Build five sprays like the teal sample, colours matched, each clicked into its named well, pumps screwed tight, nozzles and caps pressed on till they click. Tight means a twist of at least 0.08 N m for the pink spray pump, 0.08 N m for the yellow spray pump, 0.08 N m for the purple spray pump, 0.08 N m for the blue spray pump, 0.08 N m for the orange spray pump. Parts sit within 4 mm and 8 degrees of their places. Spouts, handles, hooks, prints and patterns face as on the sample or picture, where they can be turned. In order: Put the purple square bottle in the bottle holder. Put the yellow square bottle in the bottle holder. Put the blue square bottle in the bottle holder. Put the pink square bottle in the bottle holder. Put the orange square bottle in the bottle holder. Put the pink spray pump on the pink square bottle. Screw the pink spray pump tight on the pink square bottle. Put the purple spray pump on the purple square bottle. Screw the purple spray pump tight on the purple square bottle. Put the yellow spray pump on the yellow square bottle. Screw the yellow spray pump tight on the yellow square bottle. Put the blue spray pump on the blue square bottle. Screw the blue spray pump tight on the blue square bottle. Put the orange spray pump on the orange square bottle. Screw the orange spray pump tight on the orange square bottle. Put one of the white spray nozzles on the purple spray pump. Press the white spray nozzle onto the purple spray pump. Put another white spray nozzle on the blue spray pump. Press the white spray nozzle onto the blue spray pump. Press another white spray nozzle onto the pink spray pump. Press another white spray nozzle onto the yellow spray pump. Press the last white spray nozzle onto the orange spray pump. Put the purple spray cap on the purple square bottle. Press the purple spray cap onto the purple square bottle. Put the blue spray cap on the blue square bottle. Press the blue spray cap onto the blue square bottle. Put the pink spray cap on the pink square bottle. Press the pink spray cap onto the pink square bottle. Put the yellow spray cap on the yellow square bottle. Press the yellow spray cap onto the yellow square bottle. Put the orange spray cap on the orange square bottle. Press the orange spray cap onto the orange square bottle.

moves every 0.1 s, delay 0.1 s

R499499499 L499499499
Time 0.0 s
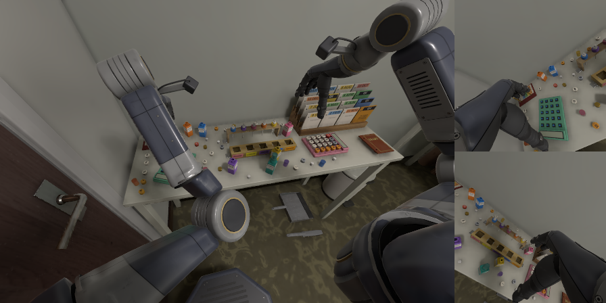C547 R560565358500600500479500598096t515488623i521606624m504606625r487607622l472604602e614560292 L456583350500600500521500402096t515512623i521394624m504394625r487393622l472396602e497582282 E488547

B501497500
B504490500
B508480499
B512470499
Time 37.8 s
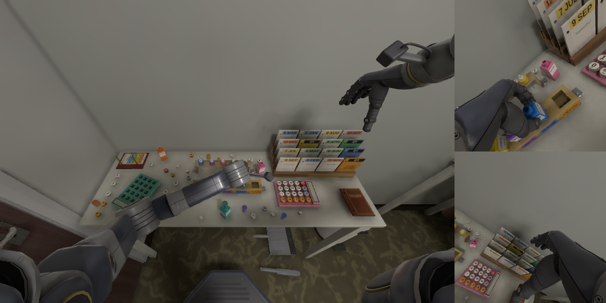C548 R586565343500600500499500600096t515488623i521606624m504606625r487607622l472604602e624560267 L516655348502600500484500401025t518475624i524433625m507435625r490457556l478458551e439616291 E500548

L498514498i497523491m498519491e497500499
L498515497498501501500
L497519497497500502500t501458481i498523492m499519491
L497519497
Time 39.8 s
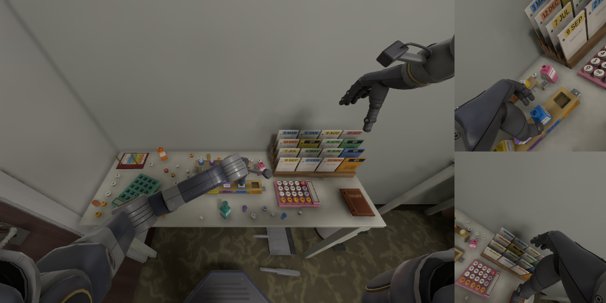C548 R586565343500600500499500600096t515488623i521606624m504606625r487607622l472604602e624560267 L516649348502600499478500402046t519485625i524422625m506425625r490459559l478460553e437614293 E500548

L523477521500484501500r500500504l500500503
L529488526500483501500r500500502l500500502
L532497527500483500500r500500502
L532503527501483500500t499499500
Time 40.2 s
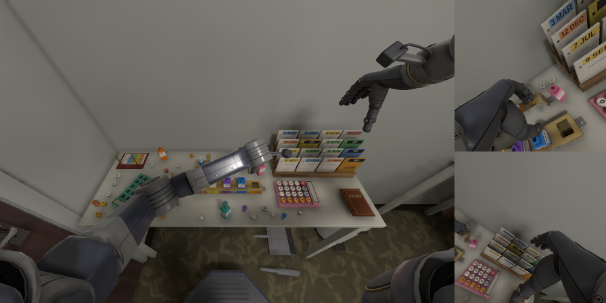C548 R586565343500600500499500600096t515488623i521606624m504606625r487607622l472604602e624561267 L528640358501600500505500400049t516485625i524421625m506422625r490459564l478460558e453604302 E500548

L527511523501484501500r500500502l500500501
L521517519501486501500
L514520514501488500500
L507522508501490500500l501501501
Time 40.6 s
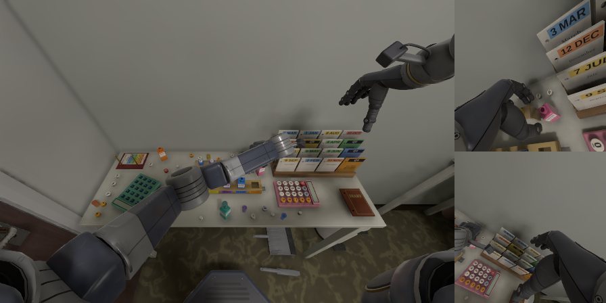C548 R586565343500600500499500600096t515488623i521606624m504606625r487607622l472604602e624561267 L539646368500600499527500404048t515485625i524422625m506422625r490459566l478460559e475594303 E500548

L501517503501494500500
L499508500
hold
hold
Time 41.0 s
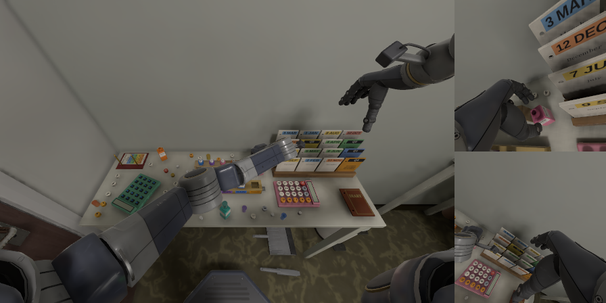C548 R586565343500600500499500600096t515488623i521606624m504606625r487607622l472604602e624560267 L540652370500600500534500406048t515485625i524422625m506422625r490459566l479461560e484591300 E500548

hold
L498509498t500495500i500505500m500504501
L498518498
L498517498500500499500t500495500i500505500m500504500
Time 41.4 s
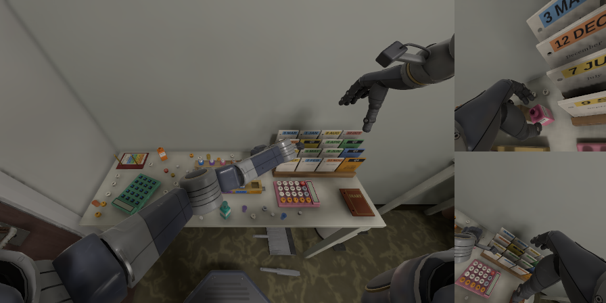C548 R586565343500600500499500600096t515488623i521606624m504606625r487607622l472604602e624560267 L540653370500600500534500406047t515484625i524422625m506422625r490459566l479461560e484592299 E500548

L498511499t500495500i500505500m500505500
L498506499t500496500i500505500m500506500
Lt500496500i500505500
L499499498t500495500i500505500m500505500
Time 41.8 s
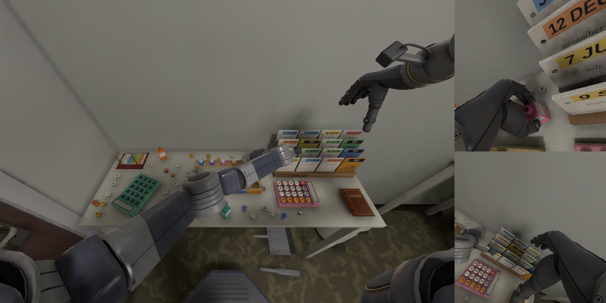C548 R586565343500600500499500600096t515488623i521606624m504606625r487607622l472604602e624561267 L540659370500600500534500406032t515477625i524430625m506430626r490459566l479461560e486593298 E500548

Lt500495500i500505500m500506500
Lt500499500i500501500m500501500
L498498499t501491498i499504499m500504498r500500499l500500499
L498493499t501482495i499507498m500507497r500500497l500500497
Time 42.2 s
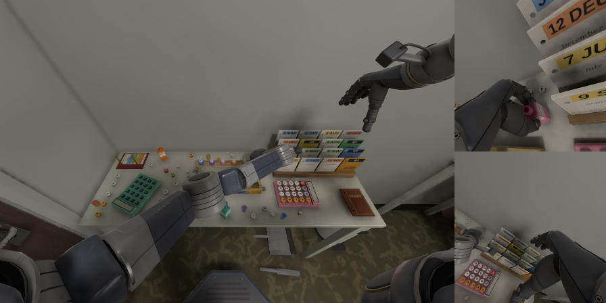C548 R586565343500600500499500600096t515488623i521606624m504606625r487607622l472604602e624561267 L540659369500600500534500406030t515477625i524432626m506432626r490459566l479461560e486593298 E500548

L498484498t502476493i499511497m500510496
L497469498500502500500t502478493r500500497l501500497
L494456497500504500500t502478494i499512497m500512496r500500497l501499497e478496515
L487452495500505500500
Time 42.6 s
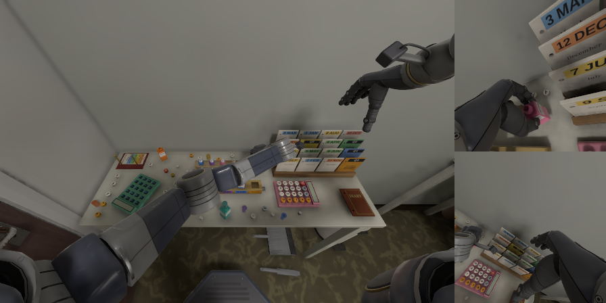C548 R586565343500600500499500600096t515488623i521606624m504606625r487607622l472604602e624560267 L540652369500600500533500406026t515474624i524433626m506433625r490459563l479461557e482593300 E500548

L480455493500505500500r500500497l500500498
L470462491500505500500t502478493m499511496r500500497l500500498
L462470488500505500500
L456482486500505500500r499499497l500499498
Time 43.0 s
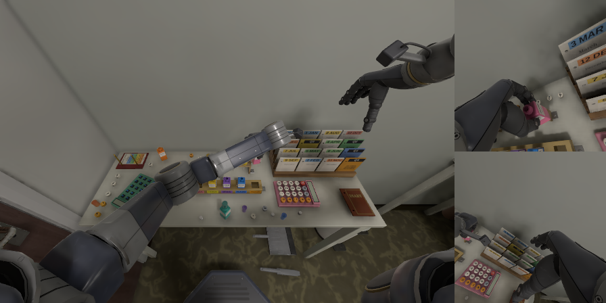C548 R586565343500600500499500600096t515488623i521606624m504606625r487607622l472604602e624560267 L532633367501600501526501403026t515474625i524434626m507433625r491460560l479460554e468594306 E500548

L452492485499505501500e454515498
L451497484499504501500e454516493
L451499484499504500500r500499498l500499499e455518488
L451501485500505500500e457518483
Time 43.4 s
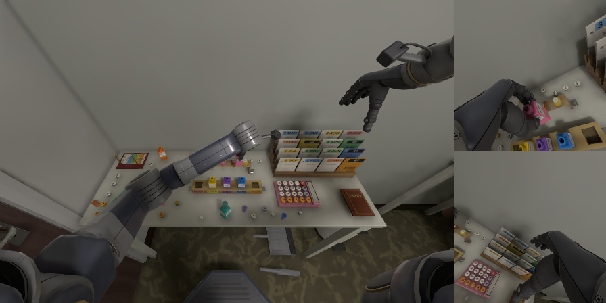C548 R586565343500600500499500600096t515488623i521606624m504606625r487607622l472604602e624560267 L512627361500600501519501402026t515474624i524433626m506433625r490459557l479459552e448601305 E500548

L451501485500505500500e458517480
L451502484499505500500e461516476
L452505484499505501500e463517471
L453511486500505501500e466518466
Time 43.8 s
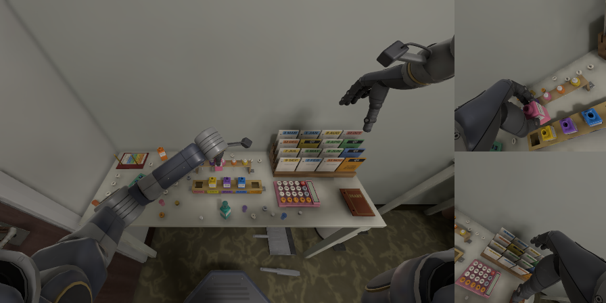C548 R586565343500600500499500600096t515488623i521606624m504606625r487607622l472604602e624561267 L491628354501600501512500401026t515474624i524433626m506433625r490458556l478459551e429609295 E500548

L456518487500505500500e470519461
L463527488500505500500e478520457
L471534490500504500500e487519457
L483533494499503500500
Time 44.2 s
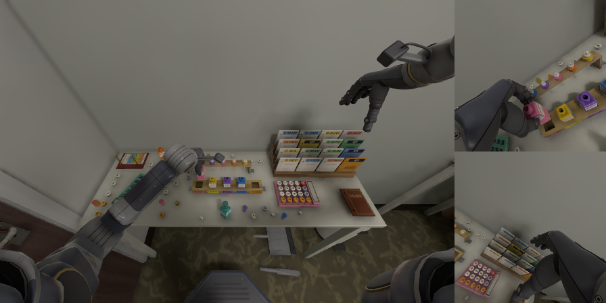C548 R586565343500600500499500600096t515488623i521606624m504606625r487607622l472604602e625561267 L471638348501600501503501400026t515474624i524433626m506433625r490458556l478459551e416618278 E500548

L493527497499502501500
L498515499500501501500
hold
hold
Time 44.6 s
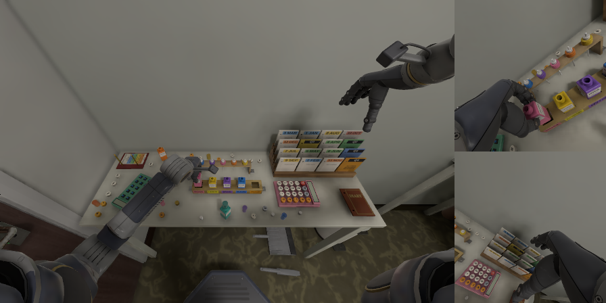C548 R586565343500600500499500600096t515488623i521606624m504606625r487607622l472604602e624561267 L468648347500600500500500400026t515474624i524433626m506433625r490458556l478459551e416623268 E500548

hold
L499502499501500498500
L499505500502500497500
L499506499
L499506499
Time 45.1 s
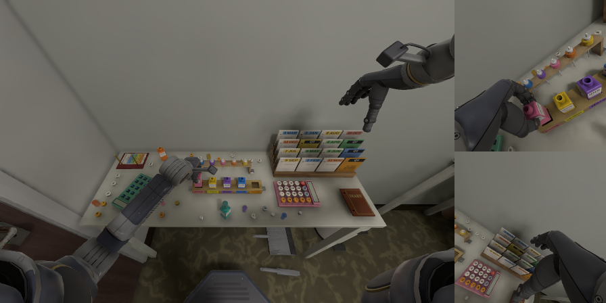C548 R586565343500600500499500600096t515488623i521606624m504606625r487607622l472604602e624561267 L468649347502600501500501400026t515475624i524433626m506433625r490458556l478459551e416624266 E500548

L499507499
L499506499t503477493i498512496r500499500
L499503499
L499501499
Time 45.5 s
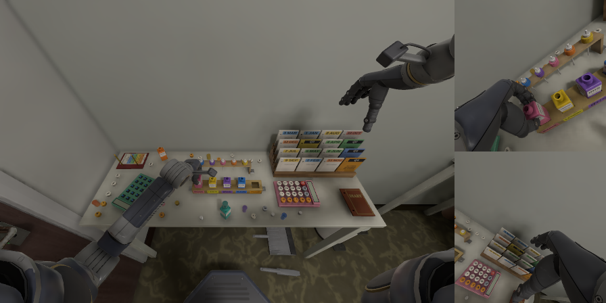C548 R586565343500600500499500600096t515488623i521606624m504606625r487607622l472604602e624561267 L468652347502600502500502400026t515475624i524433626m506433625r490458556l478459551e417625264 E500548

hold
hold
L499504499500504500500t503473491i498514496m499513495
L499508499500509500500t505460483i497521493m499519492
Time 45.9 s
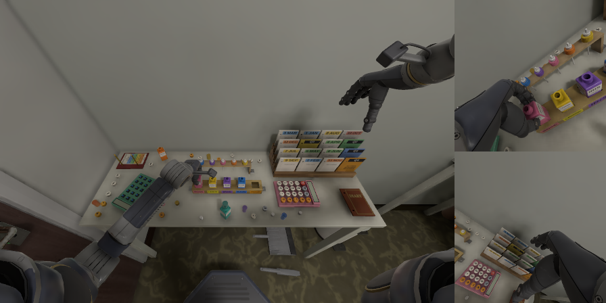C548 R586565343500600500499500600096t515488623i521606624m504606625r487607622l472604602e624561267 L468652347502600502500502400026t515475624i524433625m506433625r490457556l478459551e417625264 E500548

L499510500500514500500t506458481i497522492m499520491e489496496
L498510500500516500500t505457480i497523491m499521490e487494498
L498511499500511500500m500519491e492496498
L498512499499504500500
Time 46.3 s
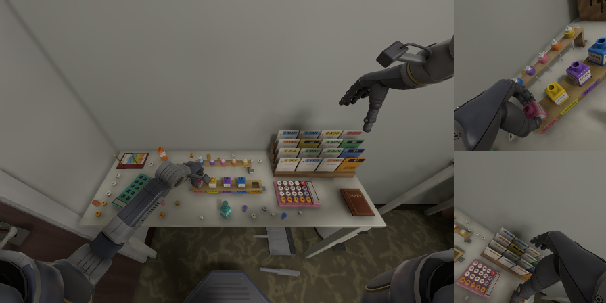C548 R586565344500600500499500600096t515488623i521606624m504606625r487607622l472604602e624561267 L468656348502600501482501402025t519474625i523433625m505435625r490457556l478459551e413623262 E500548

L498514498498501500500
L499518498497500501500
L499518498
hold
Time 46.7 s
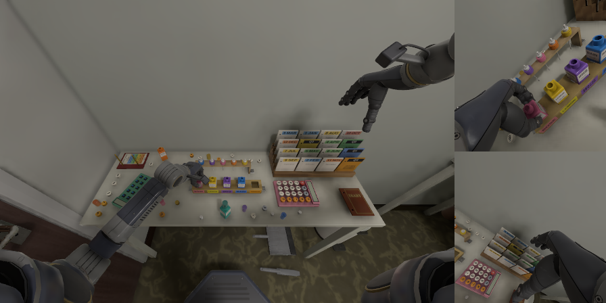C548 R586565344500600500499500600096t515488623i521606624m504606625r487607622l472604602e624561269 L467658349503600501478501402025t521474624i523433625m507436624r490457556l478459551e412623263 E500548

L499512498498500500500
L499507498499500500500
L500506498
hold
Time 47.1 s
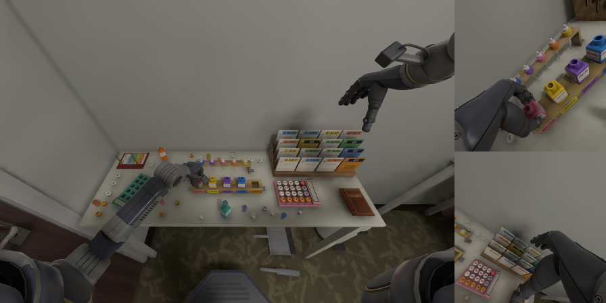C548 R586565344500600500499500600096t515488623i521606624m504606625r487607622l472604602e624561268 L468658348503600500478501402025t521475624i523433625m507436624r490457556l478459551e412623262 E500548

hold
L500503498500500500500t499466487i498517495m498514494
L500500498501500500500t499488497i499506498m499505498
L500499499t500501500i500499500m500499500
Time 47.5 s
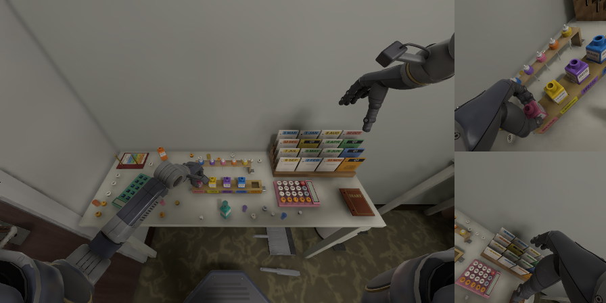C548 R586565344500600500499500600096t515488623i521606624m504606625r487607622l472604602e624561268 L468657348503600500478501402025t521475625i523433625m506436624r490457556l478459551e412623262 E500548

L500498499t500502500i500498500m501498500
L500493498t500503500i500497500m501497500
L500487498t500503500i500496500m501496500
L500480499t497510500i500489500m500488500r500501502l500500503
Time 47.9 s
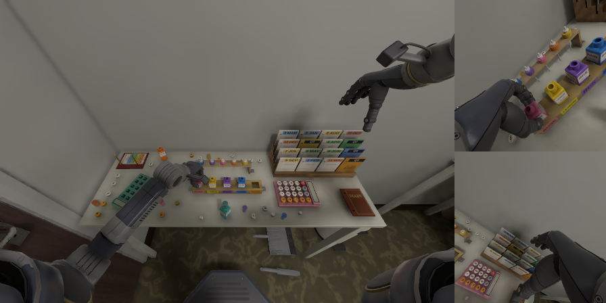C548 R586565343500600500499500600096t515488623i521606624m504606625r487607622l472604602e625560267 L468656347503600501478501402032t521478625i523430625m507433625r490457556l478459551e412623261 E500548

L497476501500499500500t496508499i500491500m499490500r500502506l500501503
L484477512500493500500t495505499i500495500r500501504l501502506e492489517
L472480523500487500500t497500500m499498501r500501503e492486520
L463487530500484501500t498499500r500500502l500500503
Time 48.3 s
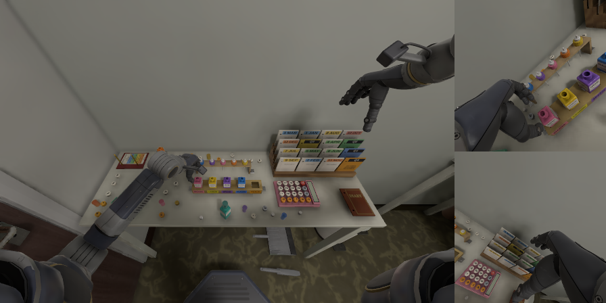C548 R586565343500600500499500600096t515488623i521606624m504606625r487607622l472604602e624560267 L465647350503600501483502402049t517486624i523421625m507423625r490459561l478460555e410620266 E500548

L461493533500483501500l500500502
L460497533500483500500r500500502l500500502
L460498533500484500500t499500500i501500500r500500502
L460500533500484501500r500500502e497485519
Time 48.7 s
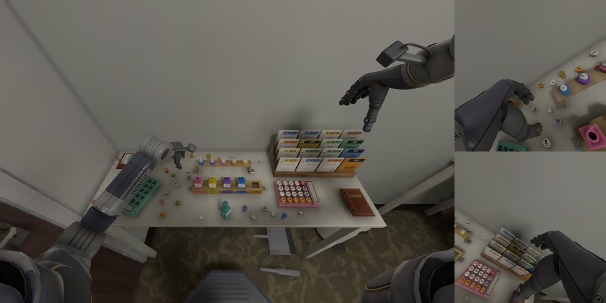C548 R586565343500600500499500600096t515488623i521606624m504606625r487607622l472604602e625561267 L446643366502600501511501401048t516485624i523422625m506422626r490459563l479461559e408615274 E500548

L460501533500483501500r500500502e498484521
L460502533500483501500e501485521
L460503533500483501500r500501501e504484522
L460506532501484501500e506483523
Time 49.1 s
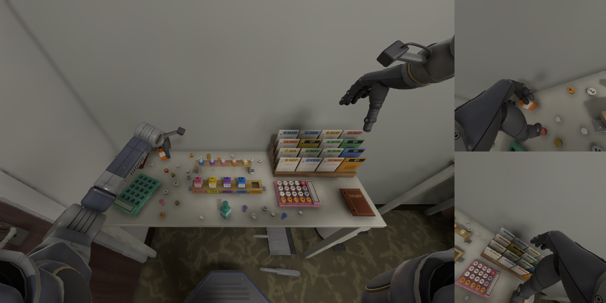C548 R586565343500600500499500600096t515488623i521606624m504606625r487607622l472604602e625560267 L429644381501600500536500407048t515485624i524422625m506422626r490459565l479461559e408608282 E500548

L463510530501484500500
L473515521501487500500
L485517512501492501500
L494512504500496501500
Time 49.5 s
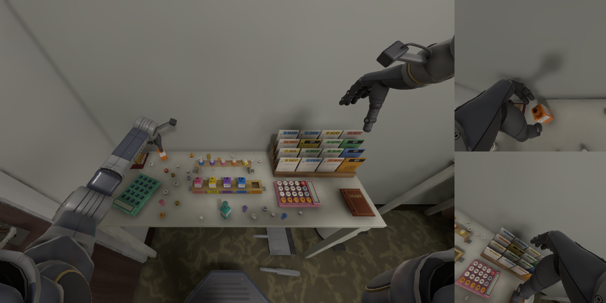C548 R586565343500600500499500600096t515488623i521606624m504606625r487607622l472604602e625561267 L415649392501600500554500416048t515485624i524422625m506422626r490460566l479461559e411602291 E500548

hold
hold
hold
L500510500t500496500i500504500m500505499
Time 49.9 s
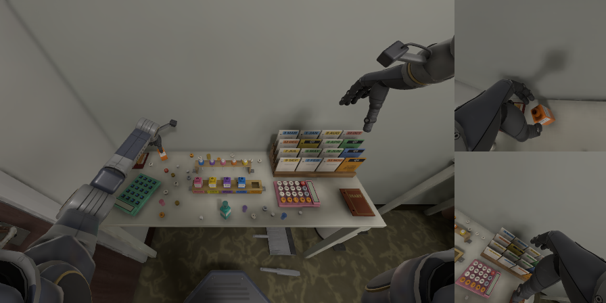C548 R586565343500600500499500600096t515488623i521606624m504606625r487607622l472604602e625561267 L414651393500600500557500417048t515485624i524423625m506422626r490460566l479461559e413602293 E500548

L500519500500501500500t500495500i500505500
L500519500i500505500m500505500
L500513499t500496500i500505500m500504500
L500506499t500496500i500505500m500504500
